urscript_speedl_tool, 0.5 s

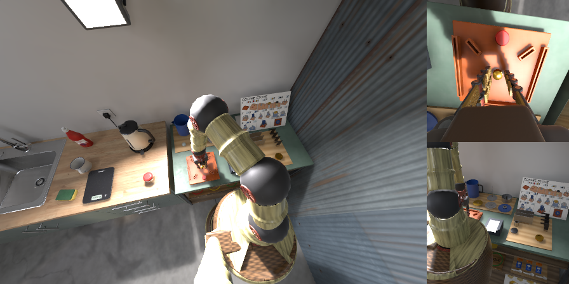R -80 990 369, 0 100 0, -93 0 -36, 33. Base. Camera 1895, 0 87 50, 100 0 0

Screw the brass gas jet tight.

speedl(in_tool([0.000, 0.000, 0.000, 0.00, 0.00, -0.01]), a=5)
rq_move(255)
set_base([0.000, 0.000, 0.000])
